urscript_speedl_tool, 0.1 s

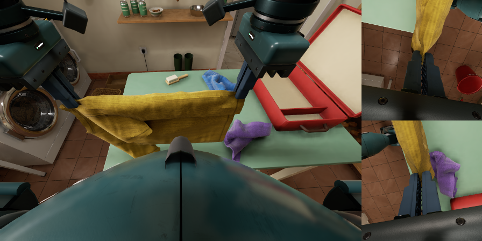R 126 196 217, -1 100 -1, -6 1 100, 4. L -222 200 194, 0 100 -1, 5 -1 -100, 4. Base. Head 0 54. Camera 496, 0 81 58, 100 0 0

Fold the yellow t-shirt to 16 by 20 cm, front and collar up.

speedl(in_tool([-0.002, 0.094, 0.082, 0.00, 0.00, 0.00]), a=5) # right
rq_move(246) # right
speedl(in_tool([-0.001, -0.094, 0.082, 0.00, 0.00, 0.00]), a=5) # left
rq_move(247) # left
set_base([0.000, 0.000, 0.00])
set_head([0.00, 0.00])
